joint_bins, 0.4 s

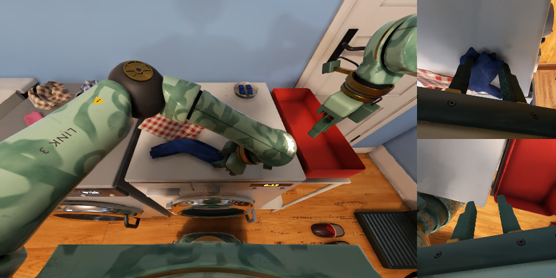R joints 113 69 -93 123 137 -116 64, 412 -305 997, 1 1 -100, 48 -88 0, 32. L joints 103 -18 -113 88 132 -128 33, 390 -35 868, 27 53 -80, -88 47 1, 39. Torso joints 269. Base. Head 0 54. Camera 167 0 1294, 58 0 -81, 0 -100 0

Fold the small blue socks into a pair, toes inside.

128 128 128 128 128 128 128 75 128 128 128 128 128 128 127 98 128 128 128 128 128 128
